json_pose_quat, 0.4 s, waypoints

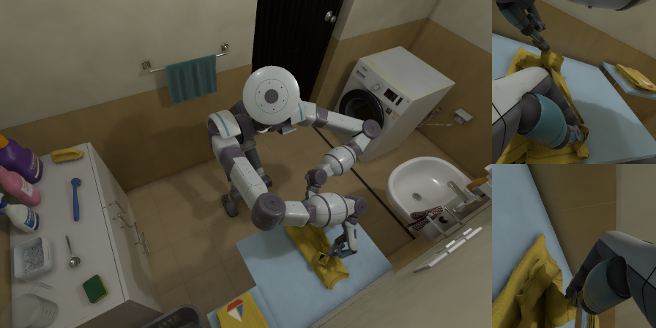R 808 20 886, 0 -74 -68, 99 -11 12, 0, tips 12 51 152, 26 60 154, 8 56 78. L 573 -26 851, -1 -84 -54, -100 1 1, 0, tips 21 -48 154, 24 -68 156, 9 -56 79. Base. Camera 864 -553 2055, -48 32 -82, 48 88 6
{"right": {"position": [0.808, 0.020, 0.886], "rotation": [0.306, 0.700, 0.591, -0.261], "gripper": 0.000, "thumb": [0.012, 0.051, 0.152], "index": [0.026, 0.060, 0.154], "middle": [0.008, 0.056, 0.078]}, "left": {"position": [0.573, -0.026, 0.851], "rotation": [0.342, 0.619, -0.624, 0.334], "gripper": 0.000, "thumb": [0.021, -0.048, 0.154], "index": [0.024, -0.068, 0.156], "middle": [0.009, -0.056, 0.079]}, "base": [0.000, 0.000, 0.000]}

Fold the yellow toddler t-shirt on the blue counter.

{"right": {"position": [0.808, 0.035, 0.859], "rotation": [0.363, 0.668, 0.568, -0.315], "thumb": [0.022, 0.064, 0.149], "index": [0.028, 0.048, 0.149], "middle": [0.008, 0.056, 0.079]}, "left": {"position": [0.573, -0.019, 0.836], "rotation": [0.395, 0.589, -0.590, 0.386], "thumb": [0.023, -0.071, 0.147], "index": [0.028, -0.046, 0.148]}}
